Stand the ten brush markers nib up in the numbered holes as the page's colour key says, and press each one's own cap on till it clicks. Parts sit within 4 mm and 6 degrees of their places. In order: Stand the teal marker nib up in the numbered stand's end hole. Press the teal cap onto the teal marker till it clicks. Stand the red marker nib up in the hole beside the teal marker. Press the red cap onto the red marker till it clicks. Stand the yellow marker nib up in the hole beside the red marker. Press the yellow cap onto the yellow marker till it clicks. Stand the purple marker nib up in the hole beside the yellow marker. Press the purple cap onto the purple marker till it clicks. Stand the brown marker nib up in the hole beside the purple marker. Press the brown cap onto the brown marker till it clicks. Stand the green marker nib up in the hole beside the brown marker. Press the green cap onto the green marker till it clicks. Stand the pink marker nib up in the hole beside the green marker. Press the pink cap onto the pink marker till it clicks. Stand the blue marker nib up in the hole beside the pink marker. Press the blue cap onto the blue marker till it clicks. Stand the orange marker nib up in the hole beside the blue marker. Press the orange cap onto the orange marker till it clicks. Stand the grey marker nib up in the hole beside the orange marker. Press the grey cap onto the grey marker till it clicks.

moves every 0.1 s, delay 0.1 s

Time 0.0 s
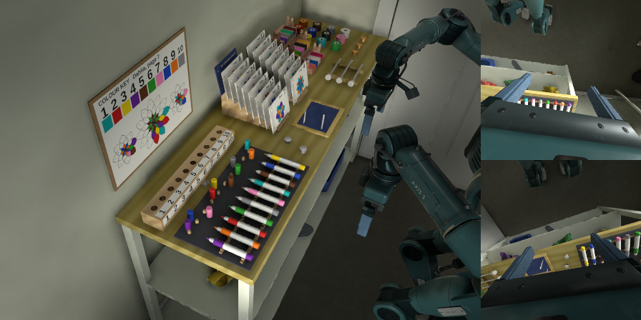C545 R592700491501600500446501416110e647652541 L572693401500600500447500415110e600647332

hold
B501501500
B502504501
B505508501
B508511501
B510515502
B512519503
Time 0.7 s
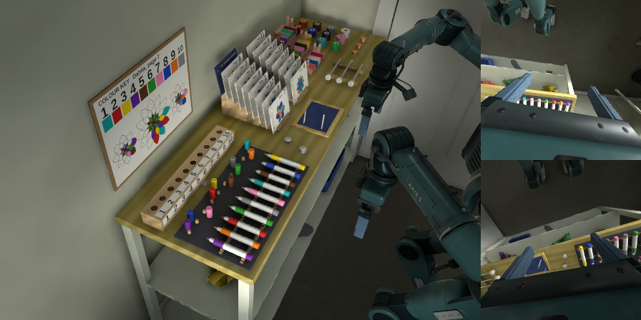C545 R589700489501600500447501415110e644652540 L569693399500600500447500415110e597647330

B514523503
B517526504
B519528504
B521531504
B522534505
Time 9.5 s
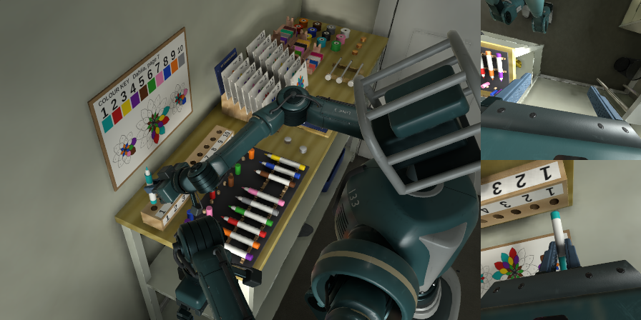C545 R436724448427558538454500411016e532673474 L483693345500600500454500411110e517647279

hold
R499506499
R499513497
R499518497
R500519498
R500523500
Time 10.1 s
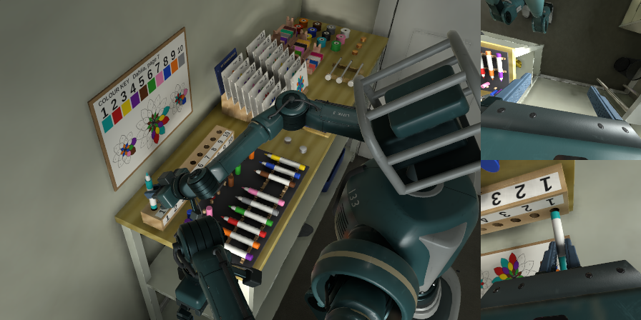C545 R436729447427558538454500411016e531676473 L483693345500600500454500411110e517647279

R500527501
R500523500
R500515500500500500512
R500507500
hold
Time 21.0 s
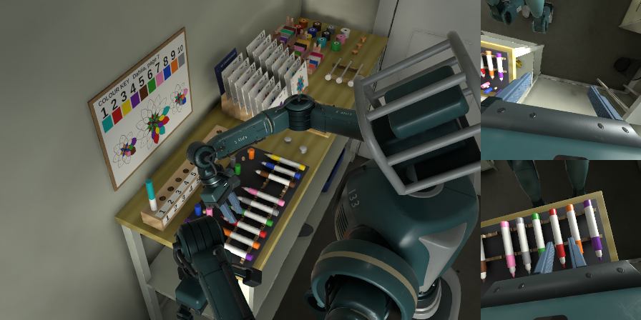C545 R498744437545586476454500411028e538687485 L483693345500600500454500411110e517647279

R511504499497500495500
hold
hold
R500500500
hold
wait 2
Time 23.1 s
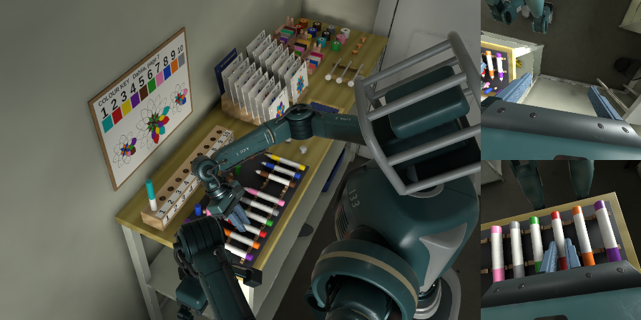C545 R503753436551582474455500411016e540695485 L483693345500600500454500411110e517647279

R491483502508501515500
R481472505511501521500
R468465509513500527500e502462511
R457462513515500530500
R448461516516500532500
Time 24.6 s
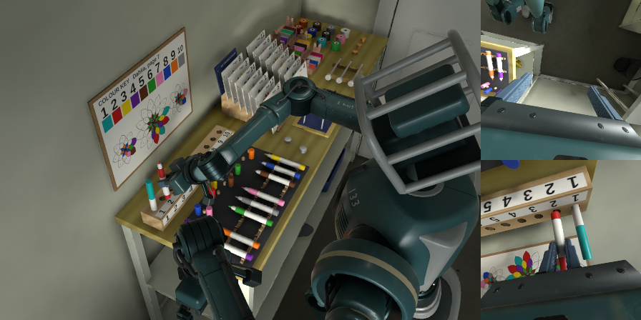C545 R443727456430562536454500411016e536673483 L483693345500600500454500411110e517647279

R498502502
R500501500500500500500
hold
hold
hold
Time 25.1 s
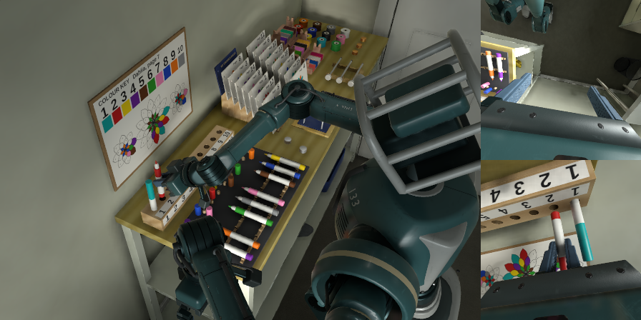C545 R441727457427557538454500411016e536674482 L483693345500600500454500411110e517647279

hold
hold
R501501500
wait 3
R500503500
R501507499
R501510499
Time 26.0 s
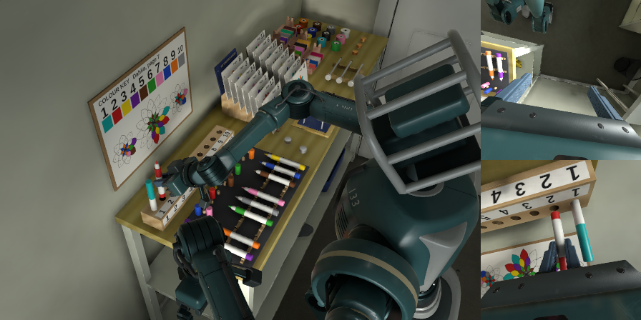C545 R441728457427557538454500411016e536674482 L483693345500600500454500411110e517647279

R500512499
R500519500
R500527500
R500523500
R500515500500500500512
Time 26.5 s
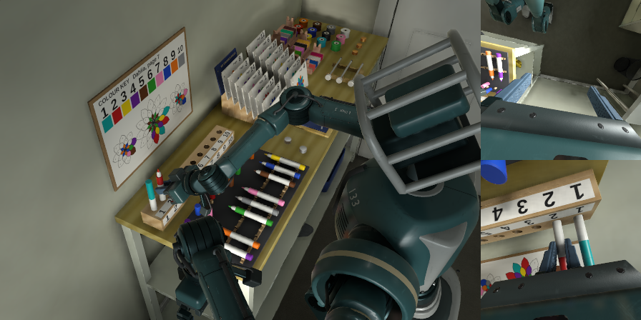C545 R441736456427557538454500411016e535679481 L483693345500600500454500411110e517647279

R500506500
hold
hold
R501500500
R505501499499499497500
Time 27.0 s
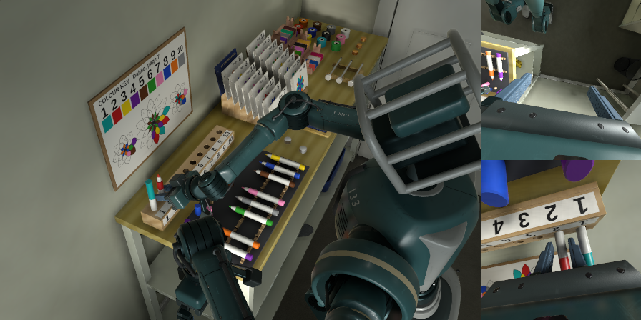C545 R441740456427557538454500411028e535682480 L483693345500600500454500411110e517647279

R510501500497499494500
R522502503494498488500
R534504506491496483500
R546504513490495480500
R554505519491495480500
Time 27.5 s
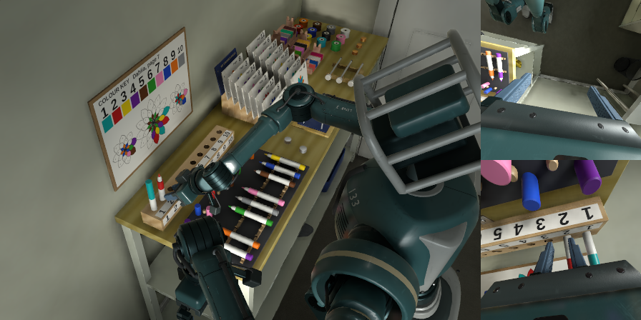C545 R450741457436571530457500410028e539678487 L483693345500600500454500411110e517647279

R554504521493497484500
R546504518496498490500
R533503514498499495500
R521502509
R510501504500500499500
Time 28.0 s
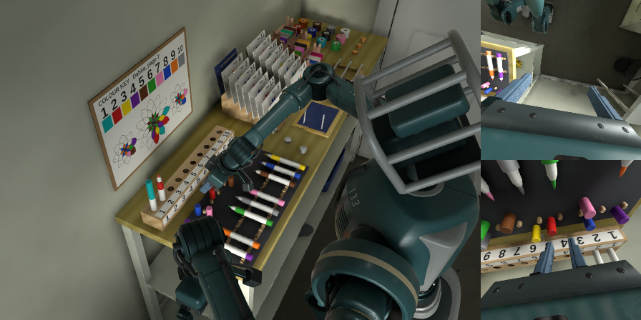C545 R474743466453586519462500408028e553674504 L483693345500600500454500411110e517647279

hold
hold
hold
hold
R500506500
R500512500
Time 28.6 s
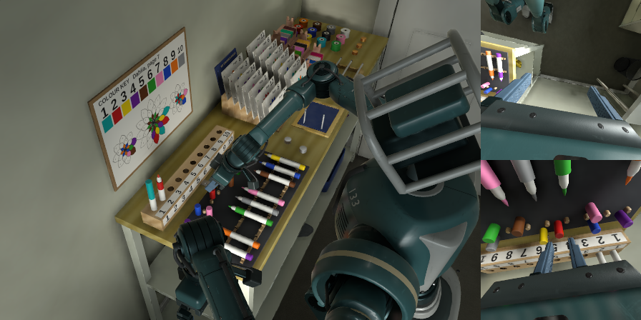C545 R476743467454587519462500408028e555673505 L483693345500600500454500411110e517647279

R500518500
R500518500500500500495
R500514499
R500508499500500500475
R499503500
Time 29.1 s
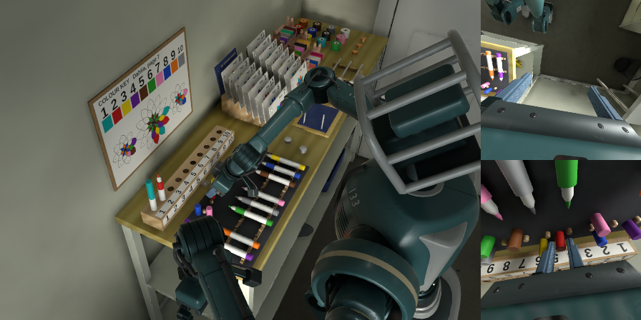C545 R476751467454587519462500408019e554678504 L483693345500600500454500411110e517647279

hold
hold
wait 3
R499496500
R497489499
R490476497
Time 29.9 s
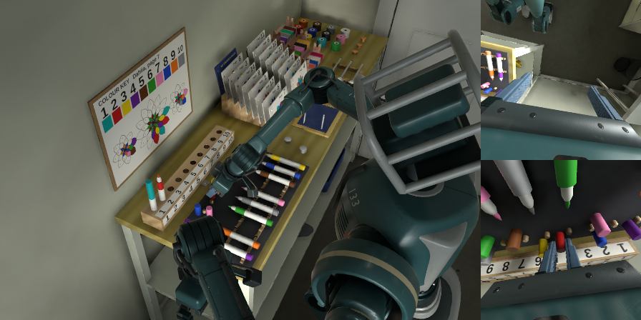C545 R476750467454587519462500408017e554678504 L483693345500600500454500411110e517647279

R481465494
R469456491
R459450488
R453449486
R452452485
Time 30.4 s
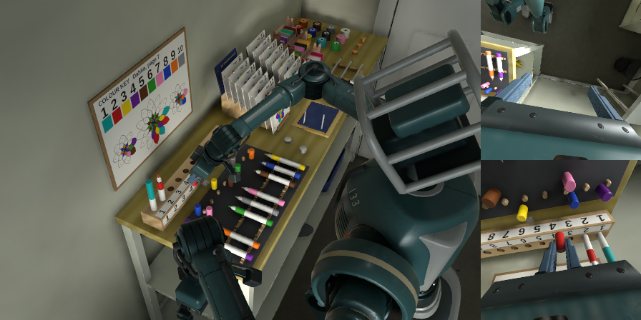C545 R461730463454587519462500408017e548669498 L483693345500600500454500411110e517647279

R456461486500502501500
R462470489500504501500
R473481493500506501500
R482490496500506500500
R492497498500504500500
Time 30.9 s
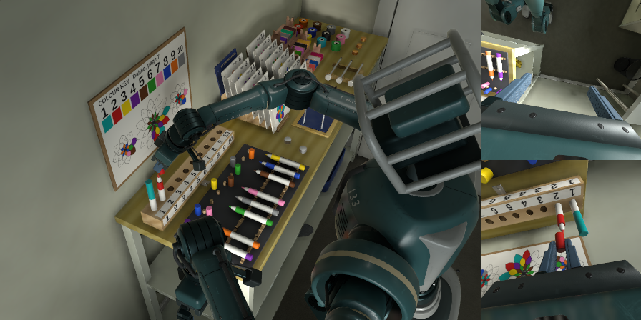C545 R442714457455587522456500410017e535664479 L483693345500600500454500411110e517647279

hold
R500500501
hold
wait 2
R500504500
R500509500
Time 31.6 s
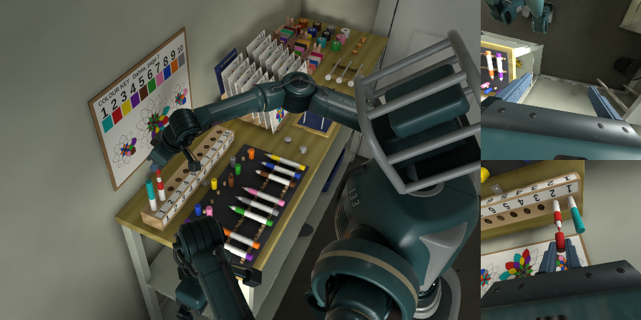C545 R441713457456587523454500411017e533664476 L483693345500600500454500411110e517647279

R499514500
R499516500
R500516499
R500514499
R500511500
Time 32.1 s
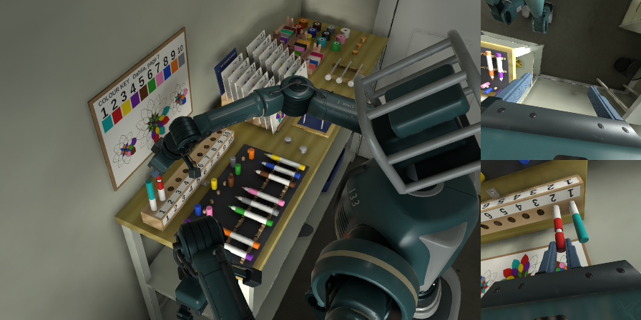C545 R441720457456587523454500411017e533667476 L483693345500600500454500411110e517647279

R500510500
R501513500
R501516501
R500515501
hold
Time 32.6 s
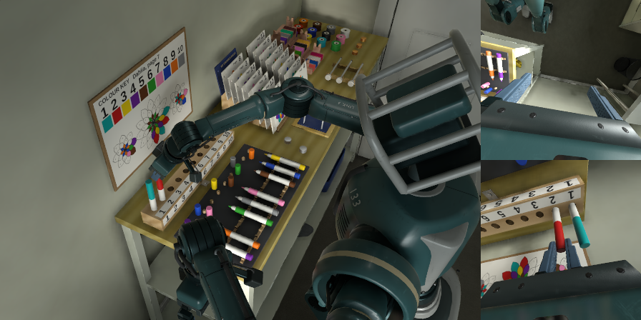C545 R440722457454586523454499411017e533668476 L484693345499600500454500411110e517647279

hold
R501509500
R501504500500500498511
R500502500
hold
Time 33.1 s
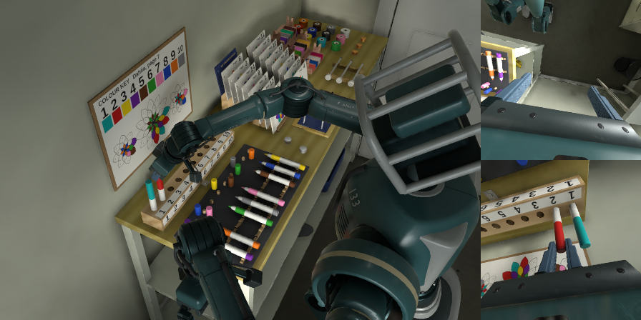C545 R441722457455586523454500411023e533668476 L483694345500600500454500411110e517647279

hold
R501499499499500499500
R504500498499500498500
R509500497498500496500
R518500498496500492500
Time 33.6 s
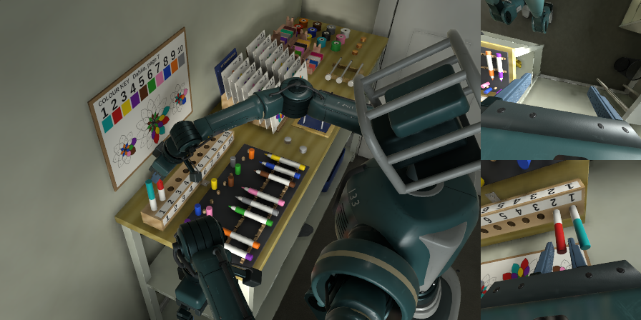C545 R442722456457587522454500411028e533668476 L483693345500600500454500411110e517647279

R528502501494500488500
R540506508492500484500
R550510517490500482500
R556514526490500481500
R560517532490500481500
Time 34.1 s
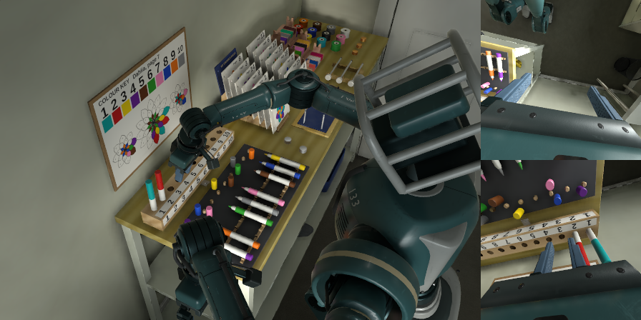C545 R461725460480597510454499411028e538668485 L483693345500600500454500411110e517647279

R562518533490500480500
R562518534490500480500
R562517534490500481500
R562517534491500481500
R562517534491500480500
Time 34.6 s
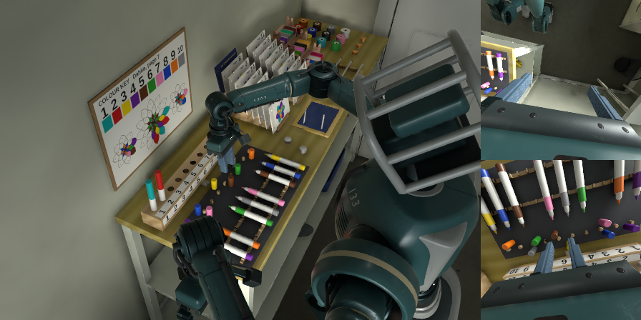C545 R492733477513599492454499411028e554673504 L483693345500600500454500411110e517647279

R562517534490500480500
R561517534490500481500
R561517534491500482500
R556516531493500485500e529507513
R548514526495500489500e528502511
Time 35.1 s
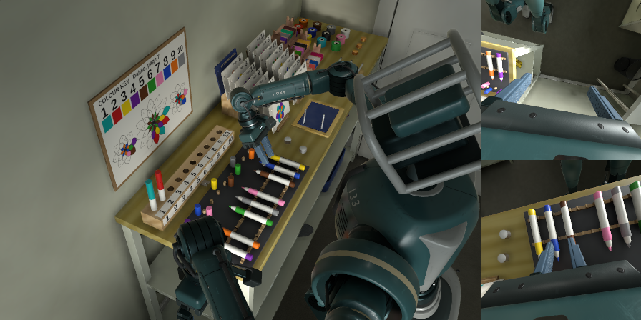C545 R524742494544587476454499411028e571680515 L483693345500600500454500411110e517647279

R533509519497500494500e522502508
R520506512499500497500
R509502506
hold
hold
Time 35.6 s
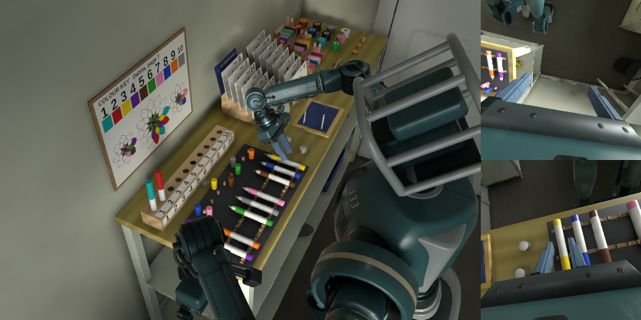C545 R537745502550582473453500412028e582681519 L483693345500600500454500411110e517647279

hold
R500501500
hold
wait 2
R500506500500499500500
R500513501
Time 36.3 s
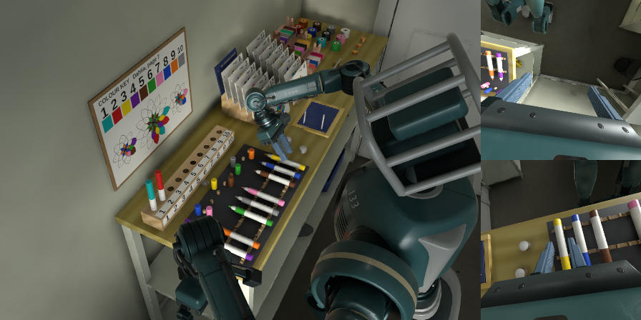C545 R537745502550582474454500411028e581681519 L483693345500600500454500411110e517647279

R500518501
R499519501500500500495
R500515500
R500508500500500500476
R500503500
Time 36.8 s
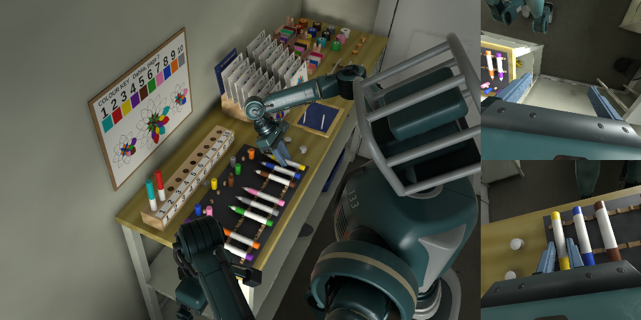C545 R537754502551582474454500411019e580684518 L483693345500600500454500411110e517647279

R500502500
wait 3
R500501500
R500497500
R500490499
R497477495
R494467490
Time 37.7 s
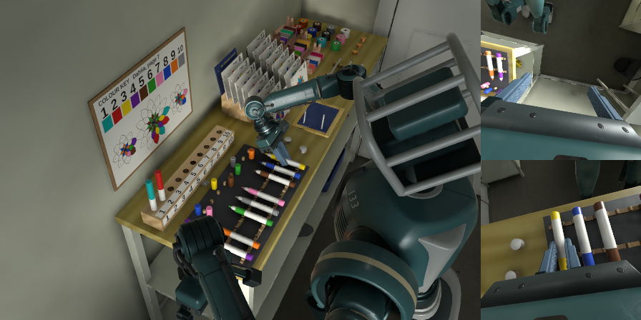C545 R537752502551582474454500411017e580684518 L483693345500600500454500411110e517647279

R488458481501500503500
R481453472503500507500
R469455468507500514500e491476497
R457461468511500521500e485474494
R443473472514500527500
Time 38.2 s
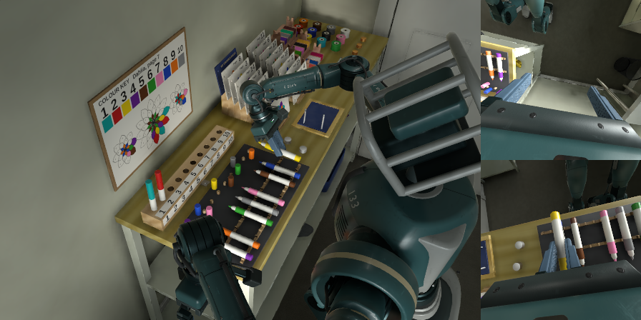C545 R528731491542588478454500411017e578675518 L483693345500600500454500411110e517647279

R435485477515500530500
R429495480516500532500
R427501481516500533500
R427504481516500533500
R426506481516500533500
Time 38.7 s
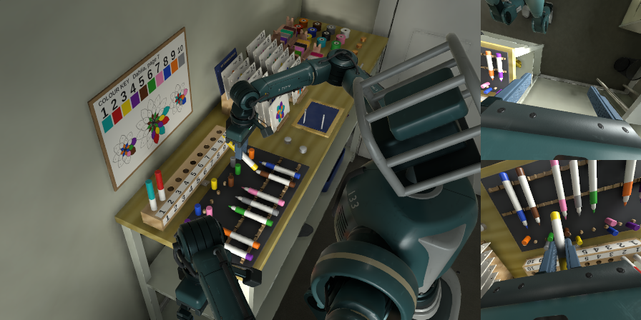C545 R495724479491599505454501411017e566668512 L483693345500600500454500411110e517647279

R426506481517500533500
R428506482517500533500
R434505483515500530500
R444504485513500526500
R460503490510500519500
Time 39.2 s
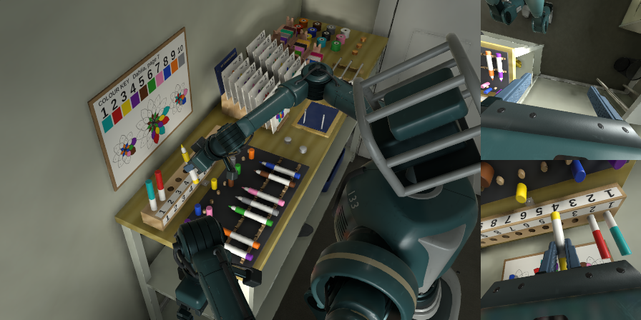C545 R458726469440574531454500411017e548672499 L483693345500600500454500411110e517647279

R476502494506500512500
R489502499503500506500
R496501500
hold
hold
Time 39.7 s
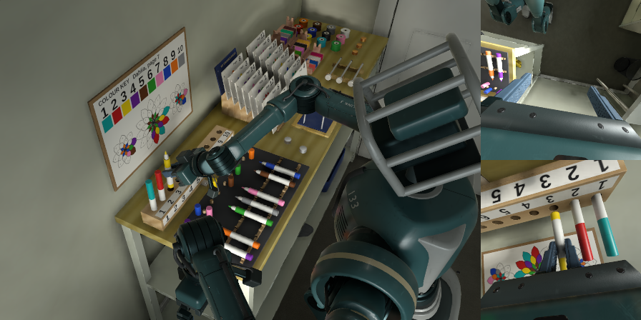C545 R446727466427557538454500411017e542677492 L483693345500600500454500411110e517647279

hold
hold
R500504502
R499508502
R499511501
R500514500
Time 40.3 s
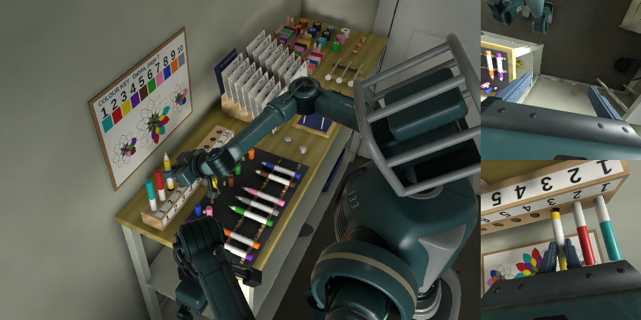C545 R445729466427557538454500411017e542678491 L483693345500600500454500411110e517647279

R500520500
R500526500
R500523500
R500515500500500500511
R500507500
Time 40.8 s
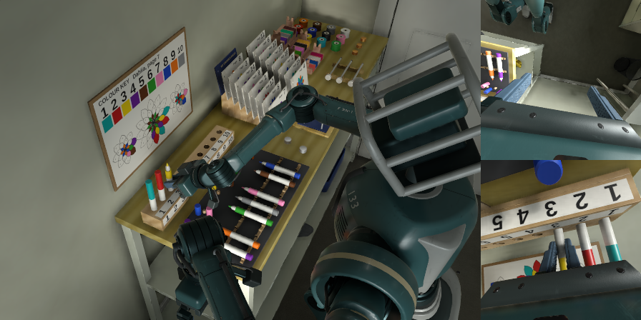C545 R445739466427557538454500411017e541683490 L483693345500600500454500411110e517647279

hold
R500500500
R501500500500500499500
R504500498498500496500
R510501497496500492500
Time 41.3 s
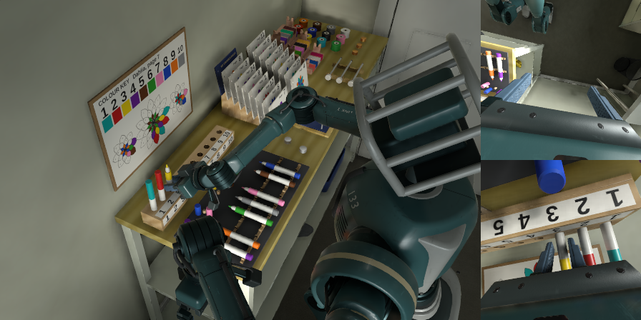C545 R446741466428558537454500411028e541684490 L483693345500600500454500411110e517647279

R521502499493500485500
R534504502489500479500
R546504509488500479500
R552504517490500482500
R550504523494500488500
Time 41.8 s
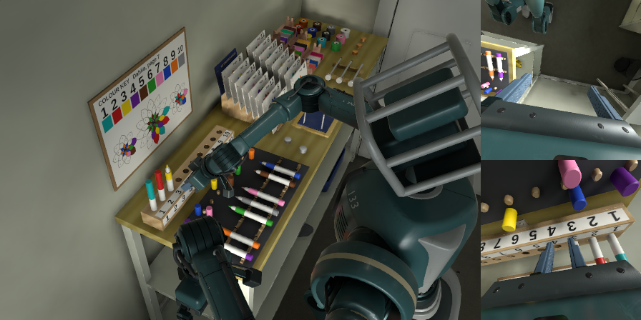C545 R462742468448582526454499411028e546679496 L483693345500600500454500411110e517647279

R541503523497500494500
R527503519
R515502514
hold
hold
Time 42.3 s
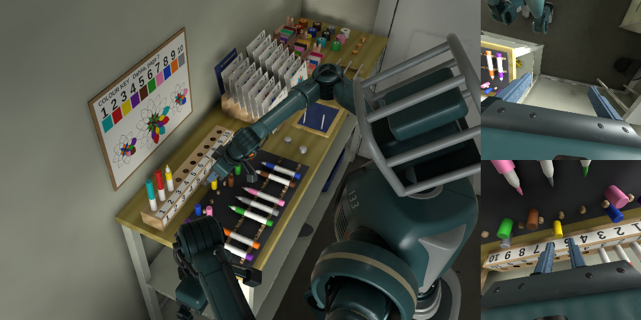C545 R477743477455586523454499411028e560678508 L483693345500600500454500411110e517647279

R500500500
hold
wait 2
R499506500
R499513500
R499518500500500499500
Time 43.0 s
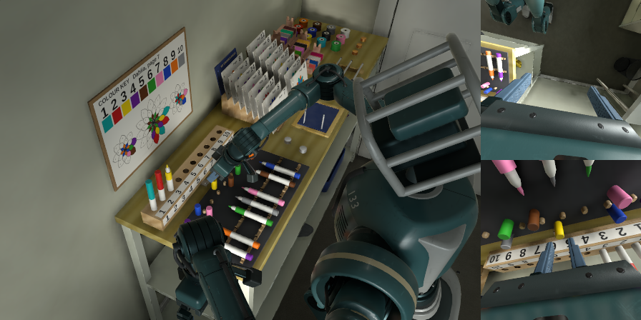C545 R477745477455586523454499411028e560678509 L483693345500600500454500411110e517647279

R500517500500500499496
R500513500500500500500
R500508501500500501472
hold
R501502500
